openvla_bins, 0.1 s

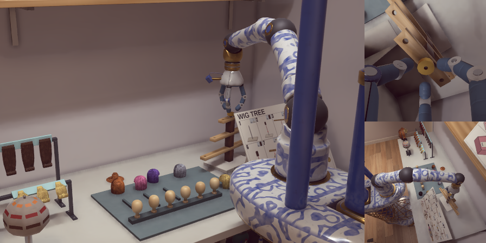R 188 -55 1860, -1 96 29, 34 -27 90, 38, tips 0 -27 147, 23 14 147, -23 13 147. Base. Camera 747, 1 -95 -30

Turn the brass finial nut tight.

128 130 129 128 128 128 68 128 128 128 128 128 128 128 128 128 128 128 128
